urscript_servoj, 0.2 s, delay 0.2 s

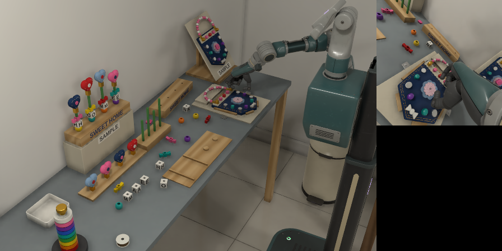R joints 69 80 -75 123 61 -56 38, 484 -260 82, 0 0 -100, 98 22 0, 20, tips 17 22 106, 17 71 107, 7 43 74, -10 41 66, -21 39 60. Torso joints 622. Base. Camera -147 1460 1155, 38 -73 -57, -89 -46 0
servoj([1.2035, 1.3914, -1.3174, 2.1458, 1.0733, -0.9751, 0.6590])
rq_move(202)
set_thumb([0.017, 0.022, 0.106])
set_index([0.017, 0.071, 0.107])
set_middle([0.007, 0.043, 0.074])
set_ring([-0.010, 0.041, 0.066])
set_little([-0.021, 0.039, 0.060])
set_torso([0.622])
set_base([0.000, 0.000, 0.0000])

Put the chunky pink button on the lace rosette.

servoj([1.2054, 1.3942, -1.3154, 2.1470, 1.0780, -0.9768, 0.6560])
rq_move(207)
set_thumb([0.017, 0.024, 0.106])
set_index([0.017, 0.071, 0.108])
set_middle([0.006, 0.043, 0.074])
set_ring([-0.010, 0.040, 0.066])
set_base([0.000, 0.000, -0.0004])
